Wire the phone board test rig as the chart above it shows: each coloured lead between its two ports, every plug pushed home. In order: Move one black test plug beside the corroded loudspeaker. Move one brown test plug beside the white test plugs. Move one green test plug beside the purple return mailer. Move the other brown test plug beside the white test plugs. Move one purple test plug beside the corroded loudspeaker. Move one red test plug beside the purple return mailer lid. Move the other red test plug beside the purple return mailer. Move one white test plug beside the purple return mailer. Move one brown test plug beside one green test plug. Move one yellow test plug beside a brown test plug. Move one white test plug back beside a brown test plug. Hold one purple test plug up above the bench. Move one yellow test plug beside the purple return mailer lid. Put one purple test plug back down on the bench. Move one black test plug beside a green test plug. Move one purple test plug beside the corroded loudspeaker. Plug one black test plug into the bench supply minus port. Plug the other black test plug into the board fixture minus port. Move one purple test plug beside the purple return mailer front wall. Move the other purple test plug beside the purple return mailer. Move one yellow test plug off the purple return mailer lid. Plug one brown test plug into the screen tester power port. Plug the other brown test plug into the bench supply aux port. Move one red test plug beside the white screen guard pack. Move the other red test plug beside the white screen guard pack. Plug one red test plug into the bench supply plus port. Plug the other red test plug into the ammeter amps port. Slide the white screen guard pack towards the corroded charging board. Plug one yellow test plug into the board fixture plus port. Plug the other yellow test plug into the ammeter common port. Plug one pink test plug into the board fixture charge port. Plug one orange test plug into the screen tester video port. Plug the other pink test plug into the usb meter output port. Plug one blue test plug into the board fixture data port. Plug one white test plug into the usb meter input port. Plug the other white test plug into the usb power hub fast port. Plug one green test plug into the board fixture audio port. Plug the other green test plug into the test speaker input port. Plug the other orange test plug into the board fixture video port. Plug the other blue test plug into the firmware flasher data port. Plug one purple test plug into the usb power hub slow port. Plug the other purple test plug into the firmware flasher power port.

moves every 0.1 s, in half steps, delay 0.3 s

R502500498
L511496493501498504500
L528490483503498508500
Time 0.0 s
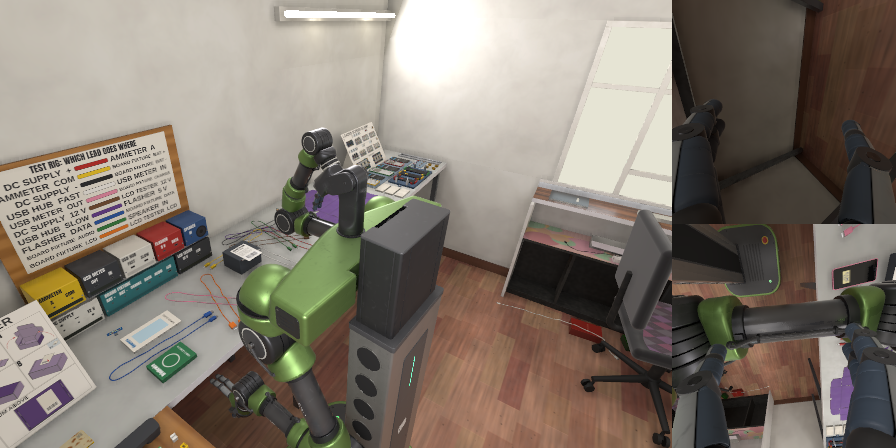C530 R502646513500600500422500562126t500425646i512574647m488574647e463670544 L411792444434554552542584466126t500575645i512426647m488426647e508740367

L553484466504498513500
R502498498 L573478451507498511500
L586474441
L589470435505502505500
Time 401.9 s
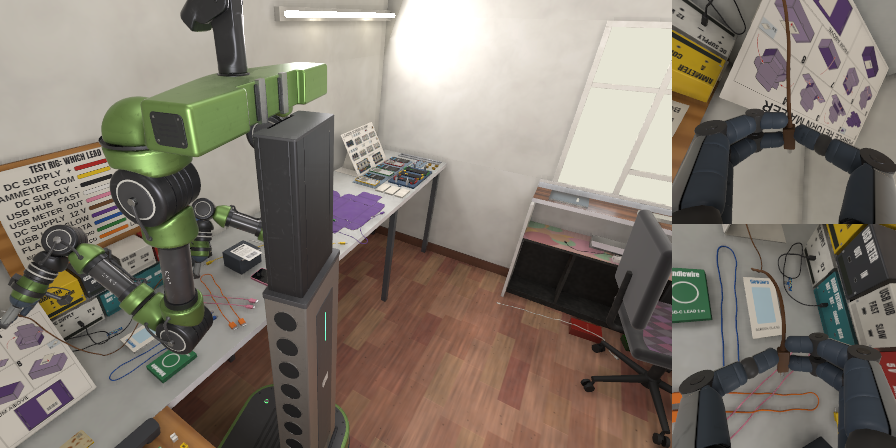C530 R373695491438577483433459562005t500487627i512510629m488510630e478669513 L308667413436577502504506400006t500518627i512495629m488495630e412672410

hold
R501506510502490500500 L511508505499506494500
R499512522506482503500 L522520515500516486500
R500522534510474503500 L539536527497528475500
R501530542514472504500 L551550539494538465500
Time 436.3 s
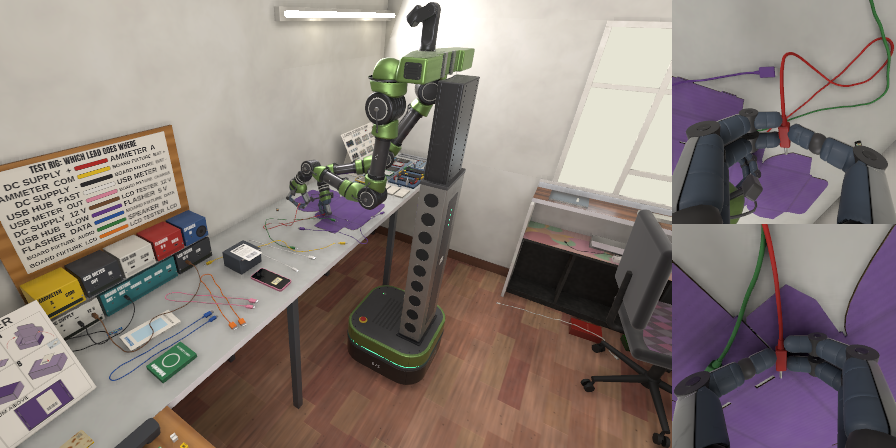C530 R490743683501600504459496591006t500485626i512509629m488508630e565661691 L458717657500600500406500533005t500512627i512490630m488490630e543672601

hold
hold
R504500502 L500482500500494500500
R506490503 L500464500500486500500
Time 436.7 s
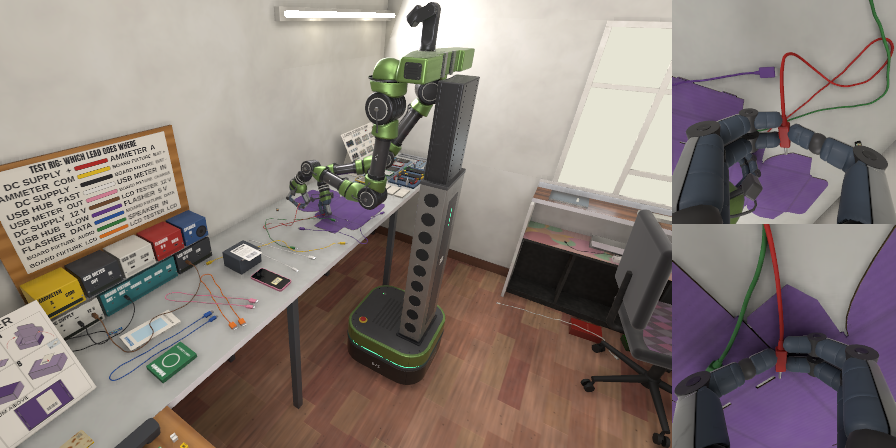C530 R490743683501600504459496591005t500485626i512508629m488507629e565661691 L458717657500600500406500533005t500512627i512490630m488490630e543672600

R506480503 L502432500500476500500
R506470503 L504408501500468500500
R507458505502496502500t500505498i500495498m500494497 L504382499500460500500
R511448509502490502500 L504366499500456500500
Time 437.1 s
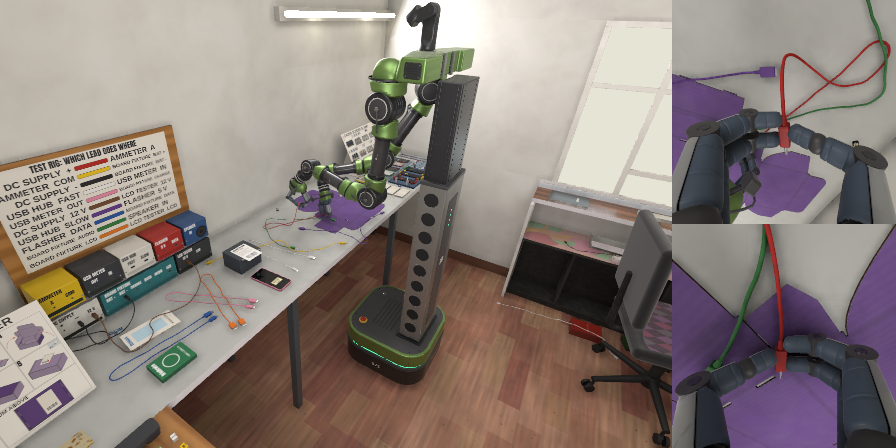C530 R491743683501600505459496591005t500485627i512508629m488508630e565661691 L457715657500600500405500531005t500512627i512490630m488490630e543672601

R510436515505486505500 L502356498500452500500
R507428523507484509500 L502354498498450500500
R506430529512482516500 L502364498498454500500
R508436533515478522500 L502378498498458498500
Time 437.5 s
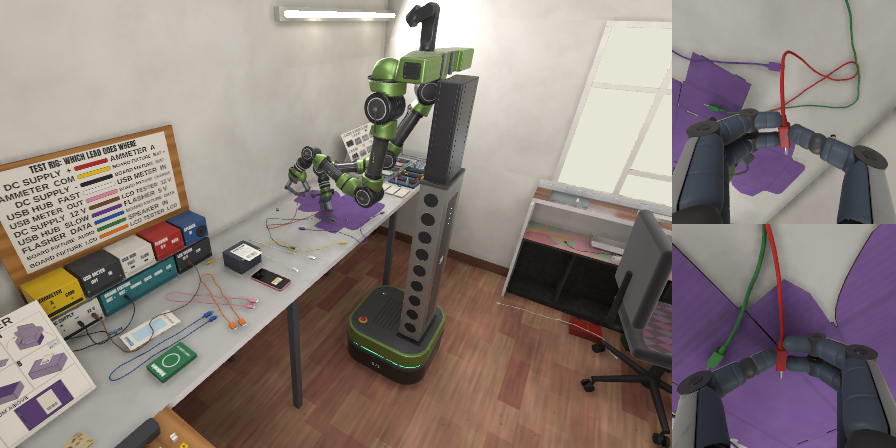C530 R491737684500600505457495590005t500486627i512508630m488508630e568663691 L458699657500600501401500511005t500512627i512490630m488490630e539672604

R513444538520476529500 L504404501500468498500
R517448542524472535500 L504428501500476498500
R522452547528466536500 L504458499498486500500
R526454550532458536500 L502478498498492500500
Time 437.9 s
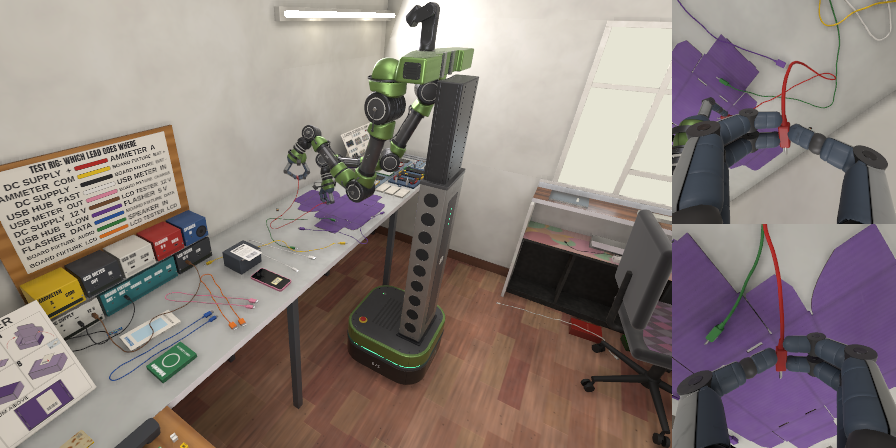C530 R492726688492599510449487585005t500485627i512508630m488507630e574665691 L457677656500600501401500485005t500512627i512490630m488490630e530669612

R531454554538450531500
R535454559543444528500
R536452563548440520500
R536452567551438513500
